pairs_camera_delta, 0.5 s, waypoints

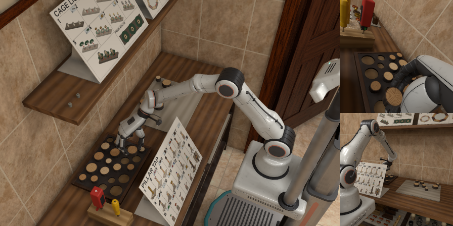R -188 180 1765, 2 79 61, -93 24 -28, 45, tips 21 32 177, 33 98 178, 9 99 178, -14 61 79, -31 60 72. Base. Camera 1523, 1 -67 -74

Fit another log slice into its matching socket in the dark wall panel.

position x=-37 y=+88 z=-67 rotation rx=+0.0 ry=-6.7 rz=-6.8 grip=-14 thumb thumb_x=+1 thumb_y=+13 thumb_z=-2 index index_x=-1 index_y=-6 index_z=-1 middle middle_x=+0 middle_y=-6 middle_z=-2 ring ring_x=+0 ring_y=+0 ring_z=+0 little little_x=+1 little_y=+0 little_z=+0 | base forward=+0 left=+0 turn_left=+0.0
